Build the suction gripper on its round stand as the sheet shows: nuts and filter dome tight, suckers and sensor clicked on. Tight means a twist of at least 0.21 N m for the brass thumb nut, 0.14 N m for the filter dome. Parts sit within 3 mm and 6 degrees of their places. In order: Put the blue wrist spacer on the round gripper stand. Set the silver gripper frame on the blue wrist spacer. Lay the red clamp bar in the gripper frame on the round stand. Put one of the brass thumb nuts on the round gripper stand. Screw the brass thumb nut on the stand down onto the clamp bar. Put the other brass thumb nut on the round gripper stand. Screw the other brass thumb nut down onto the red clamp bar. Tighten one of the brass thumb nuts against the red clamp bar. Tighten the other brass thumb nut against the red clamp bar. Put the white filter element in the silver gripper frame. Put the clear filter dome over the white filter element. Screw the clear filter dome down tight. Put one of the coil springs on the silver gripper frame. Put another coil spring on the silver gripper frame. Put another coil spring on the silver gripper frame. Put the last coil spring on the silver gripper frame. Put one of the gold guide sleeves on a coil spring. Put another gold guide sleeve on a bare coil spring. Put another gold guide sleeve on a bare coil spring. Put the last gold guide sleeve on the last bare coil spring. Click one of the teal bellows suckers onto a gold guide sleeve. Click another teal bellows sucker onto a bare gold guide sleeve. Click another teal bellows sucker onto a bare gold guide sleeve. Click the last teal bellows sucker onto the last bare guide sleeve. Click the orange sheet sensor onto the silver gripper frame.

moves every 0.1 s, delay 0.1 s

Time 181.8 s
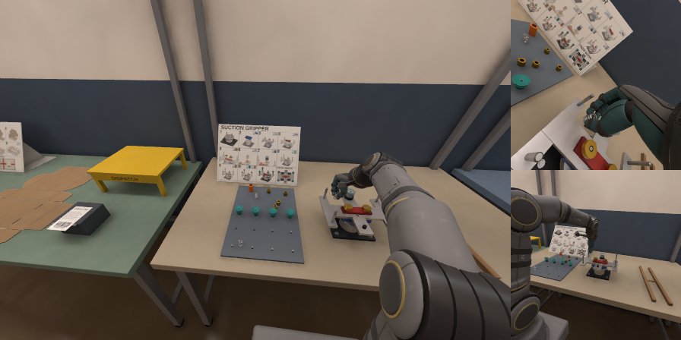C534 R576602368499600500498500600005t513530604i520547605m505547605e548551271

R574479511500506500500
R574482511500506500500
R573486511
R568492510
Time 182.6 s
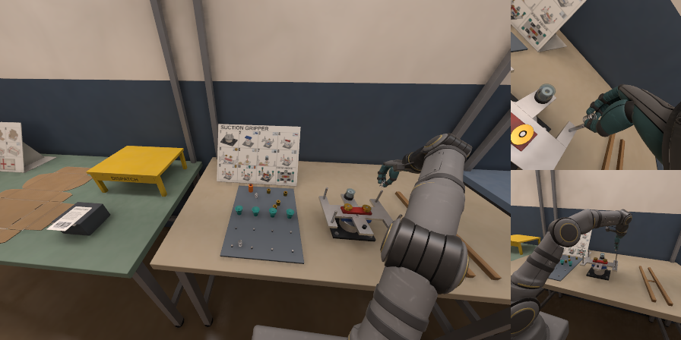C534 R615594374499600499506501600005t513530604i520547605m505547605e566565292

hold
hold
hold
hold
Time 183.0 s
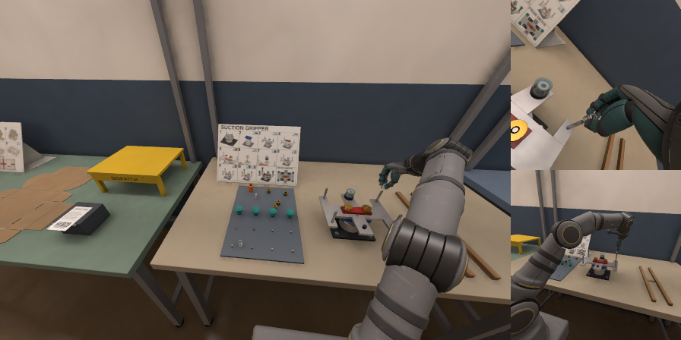C534 R618597375499600500506500600005t513530604i520547605m505547605e567565292

hold
hold
R499500500
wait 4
R500501500
R500503499501500499500
R500505499
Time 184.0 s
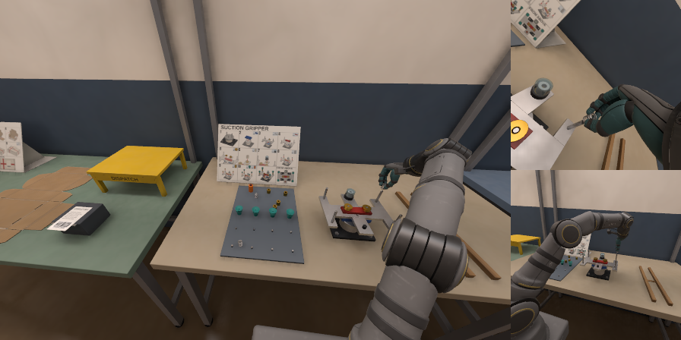C534 R618597375500600500506500600005t513530604i520547605m505547605e567565292

R500506498502500498500
R500507499
R500508499
R500508500
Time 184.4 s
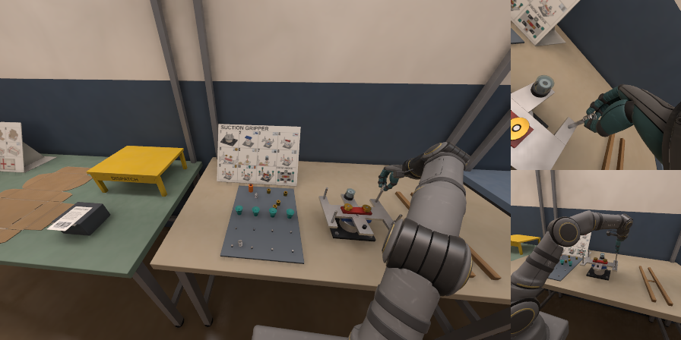C534 R618599374501600502506498600005t513530604i520547605m505547605e566564291

R500508500
R500508500
R500508500
R500508500
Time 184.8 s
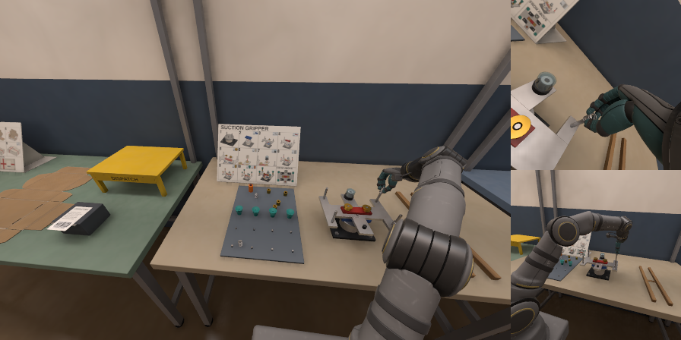C534 R618602374501600502506498600005t513530604i520547605m505547605e565563290

R500508500
R500508500
R500508500
R500508500
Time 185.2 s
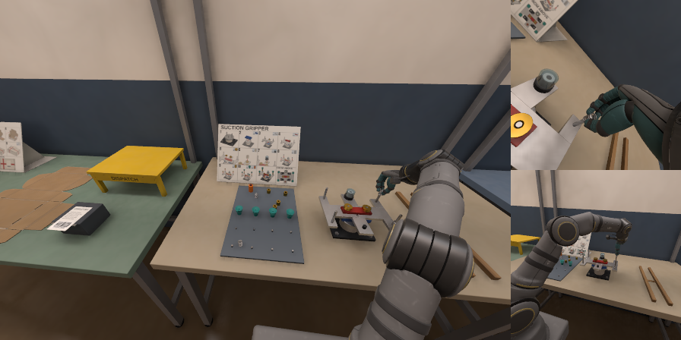C534 R618604374501600502506498600005t513530604i520547605m505547605e565563290

R500507500
R500508500
R500508500
R500508500
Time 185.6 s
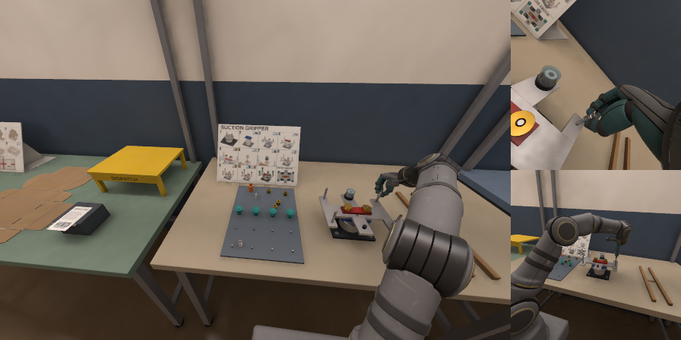C534 R618607374501600502506498600005t513530604i520547605m505547605e565563290

R500508500
R501508500
R501508500
R501508500
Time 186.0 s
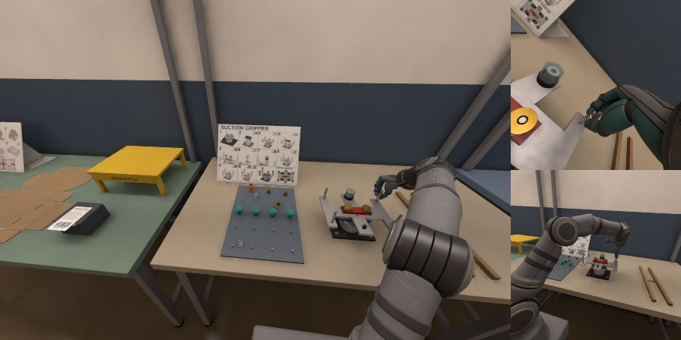C534 R618609374501600502506498600005t513530604i520547605m505547605e565563290

R500508500
R500508500
R500508501
R500506501t500507498i499497499m500497499
